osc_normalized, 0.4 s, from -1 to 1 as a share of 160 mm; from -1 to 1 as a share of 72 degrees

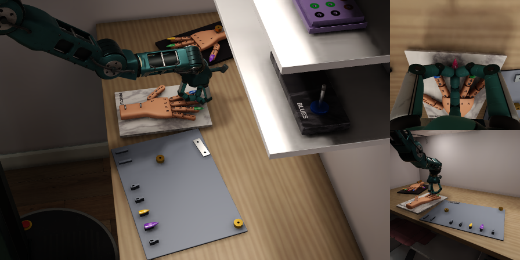R 587 196 29, 0 0 -100, -45 -90 0, 4, tips 0 -11 136, 9 5 136, -8 5 135. Base. Camera 336 -1238 1389, 12 69 -72, 99 -16 0

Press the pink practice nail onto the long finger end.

[-0.012, -0.007, -0.070, 0.002, -0.004, -0.001, 0.91, 0.000, -0.004, 0.007, 0.012, 0.006, 0.007, -0.025, 0.012, 0.016, 0.000, 0.000, 0.000]
